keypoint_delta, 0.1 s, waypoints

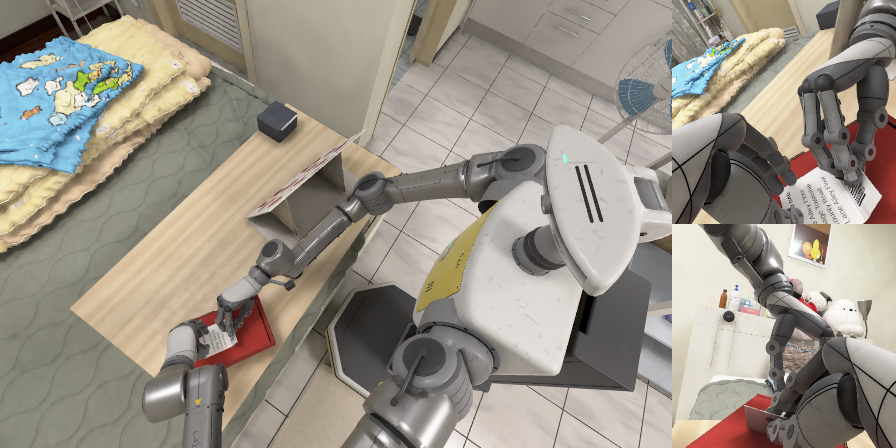R -186 919 106, -21 69 -70, -75 -57 -34, 0, tips 17 42 134, 26 54 135, 7 54 135, -11 46 60. L -248 906 76, 11 99 5, 42 0 -91, 22, tips 15 -32 134, 25 -70 135, 6 -70 135, -12 -70 131. Base. Camera 1140, 10 90 43, 99 -11 0

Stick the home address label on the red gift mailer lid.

R499500500501501500501501500t498516494i498494498m499492496r500500500 L499500501501501499501501499t500500500i500500500m500500500r500500500 B500499500
